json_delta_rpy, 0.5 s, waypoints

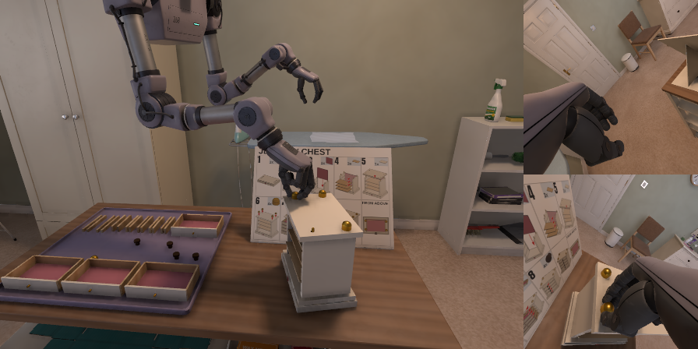R 511 -280 1027, 0 0 -100, 100 1 0, 11, tips 13 33 124, 21 58 126, 5 60 125, -11 40 63, -27 37 57. L 447 300 1191, 11 6 -99, -99 8 -10, 25, tips 15 -27 124, 22 -67 125, 5 -66 125, -13 -67 122, -32 -68 110. Base. Camera 646 -953 1329, -30 89 -35, 95 31 -2

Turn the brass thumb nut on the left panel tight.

{"right": {"position": {"x": -0.1, "y": -0.9, "z": -0.1}, "rotation": {"roll": -0.6, "pitch": -0.1, "yaw": -21.5}, "grip": 0.00, "thumb": {"thumb_x": 4.9, "thumb_y": 25.5, "thumb_z": -10.5}, "index": {"index_x": -0.9, "index_y": -14.2, "index_z": -5.8}, "middle": {"middle_x": 0.0, "middle_y": -12.8, "middle_z": -6.7}, "ring": {"ring_x": 0.0, "ring_y": 0.0, "ring_z": -4.9}, "little": {"little_x": -0.1, "little_y": 0.2, "little_z": -3.1}}, "left": {"position": {"x": -0.2, "y": -0.4, "z": -0.1}, "thumb": {"thumb_x": -0.1, "thumb_y": 0.0, "thumb_z": 0.0}, "index": {"index_x": 0.2, "index_y": -0.3, "index_z": 0.6}, "middle": {"middle_x": 0.0, "middle_y": 0.2, "middle_z": -0.2}, "ring": {"ring_x": -0.3, "ring_y": 0.1, "ring_z": 0.0}, "little": {"little_x": 0.0, "little_y": -0.2, "little_z": 0.0}}, "base": {"forward": 0.1, "left": 0.0, "turn_left": 0.0}}
